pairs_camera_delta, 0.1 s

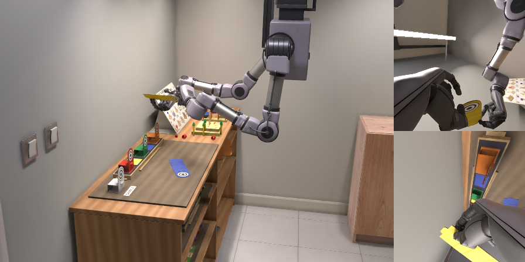R -226 -166 2400, -56 -27 -78, -27 95 -14, 0, tips 15 42 124, 21 53 125, 5 52 125, -12 42 56, -28 40 51. L -81 -168 2245, -58 9 81, -19 95 -24, 10, tips 16 -28 109, 22 -63 110, 5 -44 75, -11 -40 67, -27 -37 60. Base. Camera 853, 0 -95 -31

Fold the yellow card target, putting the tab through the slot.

R: position x=+4 y=+1 z=+5 rotation rx=-4.0 ry=+1.6 rz=+0.0 thumb thumb_x=+4 thumb_y=+30 thumb_z=-15 index index_x=-1 index_y=-16 index_z=-8 middle middle_x=+0 middle_y=-15 middle_z=-9 ring ring_x=+0 ring_y=+0 ring_z=+0 little little_x=+0 little_y=-1 little_z=+1 | L: position x=+3 y=-3 z=+3 rotation rx=+3.5 ry=-0.8 rz=+0.8 grip=-4 thumb thumb_x=+0 thumb_y=-4 thumb_z=-2 index index_x=-1 index_y=+6 index_z=-2 middle middle_x=+0 middle_y=+0 middle_z=-3 ring ring_x=+0 ring_y=+0 ring_z=-2 little little_x=+0 little_y=+0 little_z=-2 | base forward=+0 left=+0 turn_left=+0.0
